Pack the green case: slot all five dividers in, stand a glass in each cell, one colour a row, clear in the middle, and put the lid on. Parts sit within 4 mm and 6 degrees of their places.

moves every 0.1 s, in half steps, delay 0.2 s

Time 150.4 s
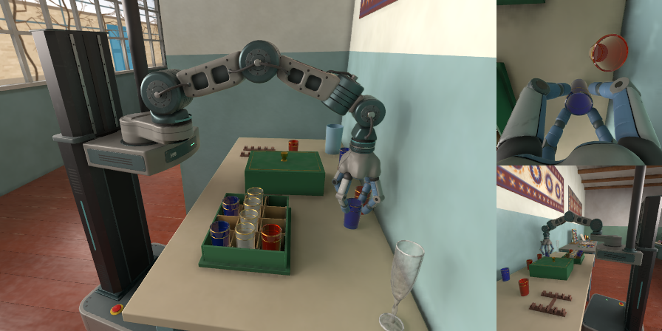C523 R573601420500600500560500420048t500468658i535500657m500535657r465500657e508507432

Rt500501500i496500500m500499500r504500500
Ri496500500m500501500r504500500
Rt500503499i499500499m500497499r502500499
Rt500508497i493500497m500491497r507500497
Rt500511496i487500495m500485495r513500495
Rt500511495i485500494m500483494r515500494
R498496501
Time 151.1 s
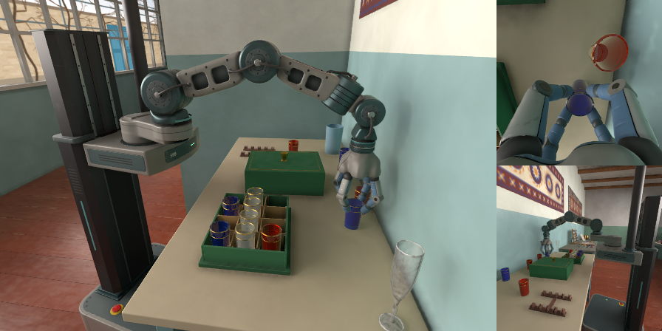C523 R573601420500600500560500420040t500472657i530500657m500532657r470500657e508507432

R496478499
R491456498t500510496
R471434494e466450489
R450422492
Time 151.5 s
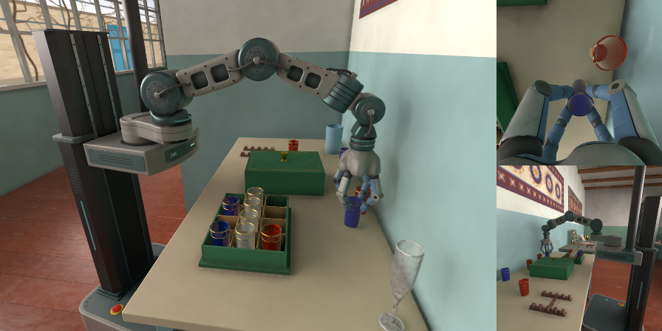C523 R572597420500600500560500420039t500473657i529500657m500531657r471500657e507503432

R428424487
R415436487
R404448486
R399456483
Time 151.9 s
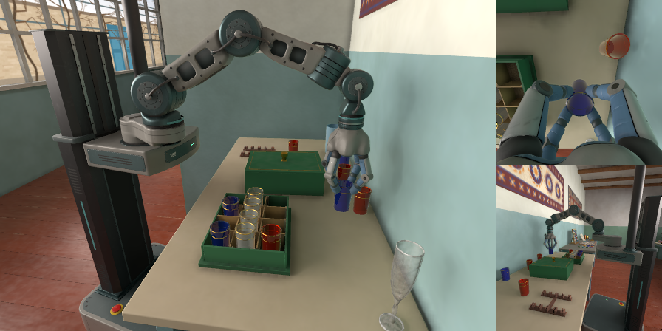C523 R561584418501600500560499420039t500473657i529500657m500531657r471500657e498492430

R395462482
R395468482
R393474483
R393480483
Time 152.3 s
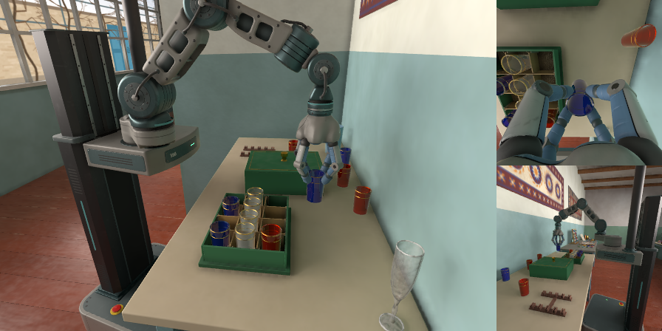C523 R540575415501600500560499420039t500473657i529500657m500531657r471500657e480477427

R393484483
R393488483
R391490483
R391494483
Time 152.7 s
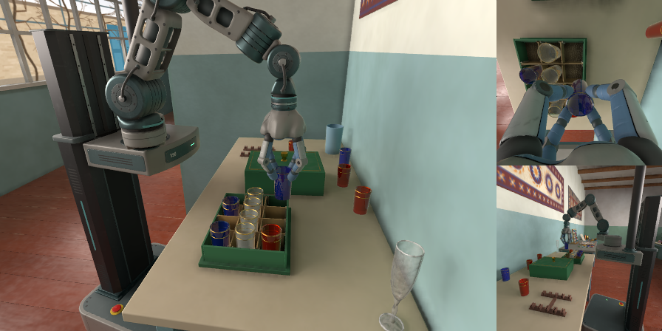C523 R518571411501600500560499420039t500473657i529500657m500531657r471500657e461467425

R393504483
R397516482e425490492
R413532486
R432544488
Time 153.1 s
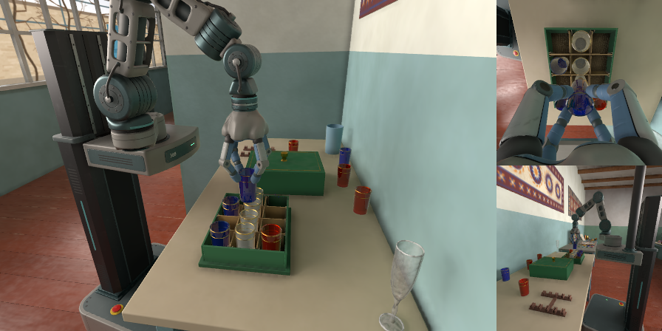C523 R496571408501600500560499420039t500473657i529500657m500531657r471500657e443462424

R463548496
R487542498
R498524499
hold
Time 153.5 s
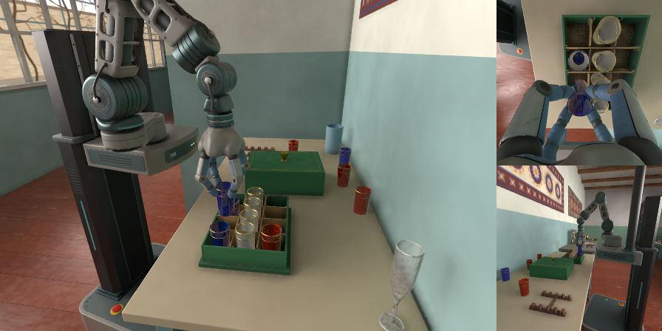C523 R484580406500600500560500420039t500473657i529500657m500531657r471500657e436462422

hold
hold
R499516502
R499534502
R499552502
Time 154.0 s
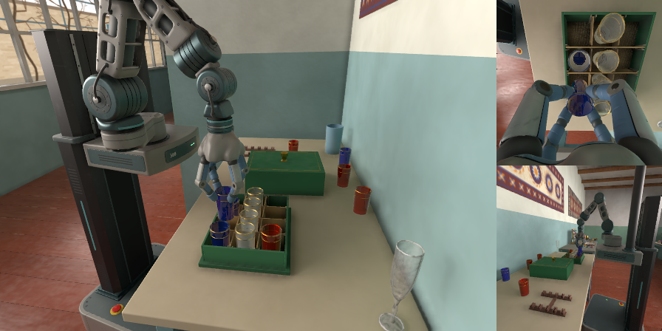C523 R484582405500600500560500420039t500473657i529500657m500531657r471500657e439463421

R498560501
R498554501
R500540500
R500524500
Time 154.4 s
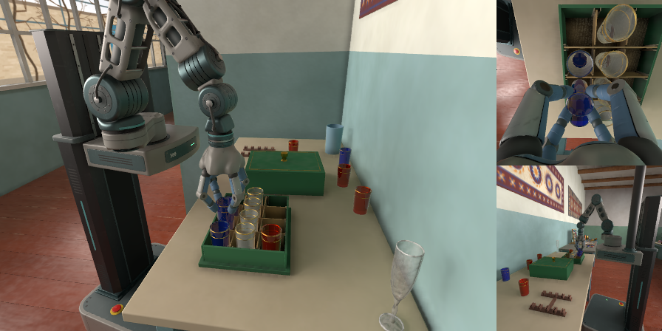C523 R483592406500600500560500420039t500473657i529500657m500531657r471500657e446466419

R500512500
R500504500
hold
Rt500509497i486501495r514501494
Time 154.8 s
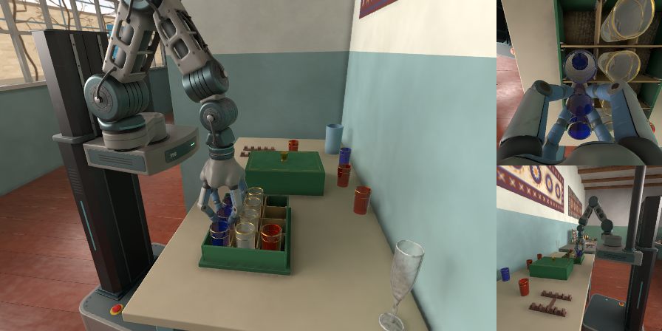C523 R483598406500600500560500420039t500473657i529500657m500531657r471500657e452469417

hold
hold
Rt500505498i493500497m500492497r507500497
Rt500500499i500500499m500501500r500500501
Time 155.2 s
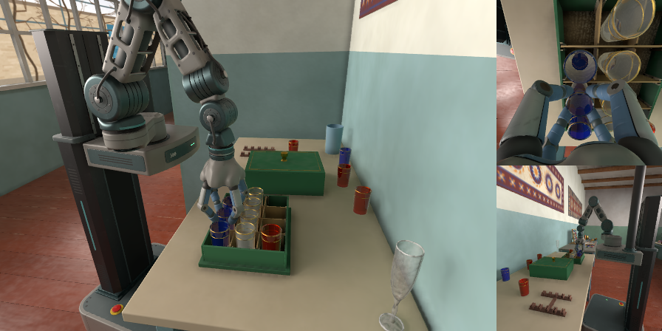C523 R483598406500600500560500420039t500473657i529500657m500531657r471500657e452469417

Rt500498500i502500500m500502500r498500500
Rt500496500i504500500m500504500r496500500
Rt500488500i510500500m500510500r490500500
Ri510500500r490500500
Ri506500500m500505500r494500500
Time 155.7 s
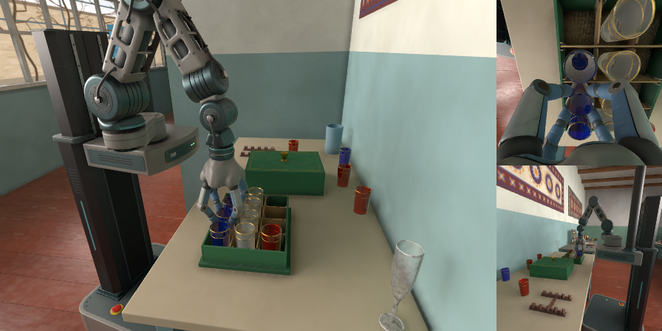C523 R483598406500600500560500420046t500469657i532500657m500534657r467500657e452469417

hold
R500488500m500499500
R500468500
R507448504
